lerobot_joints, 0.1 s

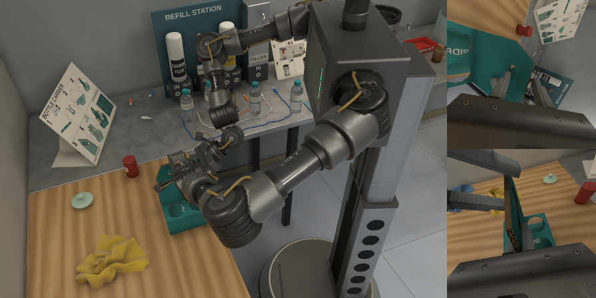R joints 77 3 -126 101 -22 -71 -40, 535 33 180, 77 28 -57, 34 -94 0, 6. L joints 73 37 -105 101 -10 -7 -16, 567 52 246, 35 -76 -55, 23 -50 84, 46. Torso joints 928. Base. Camera 358 988 1144, 4 -75 -66, -100 0 -5
{"right_j1.pos": 77.4, "right_j2.pos": 3.0, "right_j3.pos": -126.0, "right_j4.pos": 101.5, "right_j5.pos": -22.2, "right_j6.pos": -70.6, "right_j7.pos": -39.9, "right_grip.pos": 5, "left_j1.pos": 73.4, "left_j2.pos": 36.8, "left_j3.pos": -105.1, "left_j4.pos": 101.2, "left_j5.pos": -10.1, "left_j6.pos": -7.4, "left_j7.pos": -16.5, "left_grip.pos": 41, "t1.pos": 928.0, "forward.pos": 0.0, "left.pos": 0.0, "turn_left.pos": 0.0}

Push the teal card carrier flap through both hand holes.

{"right_j1.pos": 77.6, "right_j2.pos": 2.9, "right_j3.pos": -126.7, "right_j4.pos": 101.3, "right_j5.pos": -21.5, "right_j6.pos": -70.4, "right_j7.pos": -39.8, "right_grip.pos": 0, "left_j1.pos": 61.1, "left_j2.pos": 39.4, "left_j3.pos": -101.9, "left_j4.pos": 99.2, "left_j5.pos": 9.0, "left_j6.pos": -0.1, "left_j7.pos": -27.9, "left_grip.pos": 37, "t1.pos": 928.1, "forward.pos": -0.1, "left.pos": 0.0, "turn_left.pos": 0.0}
